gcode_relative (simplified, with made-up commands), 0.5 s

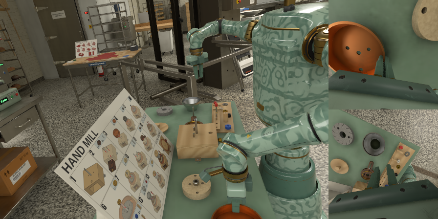R 337 -334 218, -1 0 -100, -93 -36 1, 20. L 418 388 22, 0 0 -100, -30 -95 0, 3. Base. Camera 604 870 598, -4 -91 -41, -98 10 -14

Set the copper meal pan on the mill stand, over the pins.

T2 G91 G1 X0.4 Y-44.5 Z44.6 A0.2 B0.2 C-0.4 S0.0
